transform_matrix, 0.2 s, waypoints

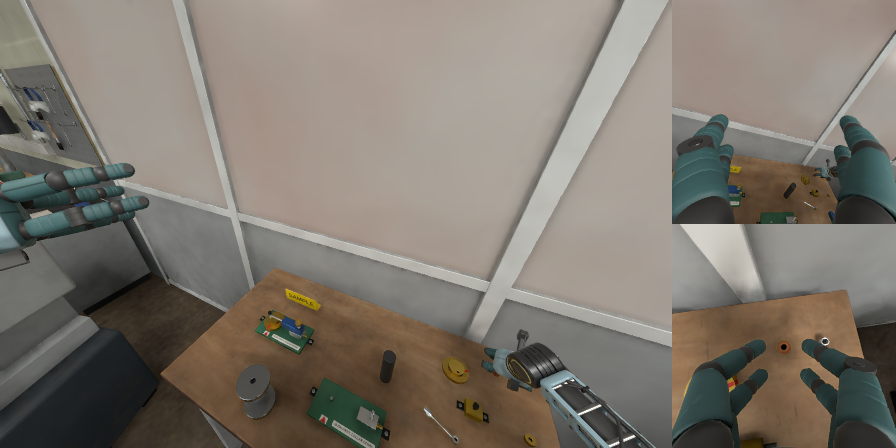R 459 -500 59, 39 -30 -87, -61 -80 0, 36, tips 19 -26 131, 19 26 131, -19 26 131, -19 -26 131. L 429 257 620, 74 -67 -7, -59 -70 41, 112, tips 19 66 131, 19 -66 131, -19 -66 131, -19 66 131. Base. Camera 143 -6 736, 86 -5 -50, -6 -100 0
right matrix: 0.693 -0.606 0.391 0.459 -0.527 -0.795 -0.299 -0.500 0.492 0.001 -0.871 0.059; gripper: 0.036; thumb: 0.019 -0.026 0.131; index: 0.019 0.026 0.131; middle: -0.019 0.026 0.131; ring: -0.019 -0.026 0.131
left matrix: 0.322 -0.591 0.739 0.429 0.257 -0.697 -0.669 0.257 0.911 0.405 -0.073 0.620; gripper: 0.112; thumb: 0.019 0.066 0.131; index: 0.019 -0.066 0.131; middle: -0.019 -0.066 0.131; ring: -0.019 0.066 0.131
base: 0.000 0.000 0.000

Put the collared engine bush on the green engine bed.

right matrix: 0.686 -0.612 0.393 0.466 -0.528 -0.791 -0.310 -0.506 0.500 0.005 -0.866 0.055; gripper: 0.037; thumb: 0.019 -0.027 0.131; index: 0.019 0.027 0.131; ring: -0.019 -0.027 0.131
left matrix: 0.320 -0.592 0.739 0.429 0.256 -0.697 -0.670 0.256 0.912 0.404 -0.071 0.619
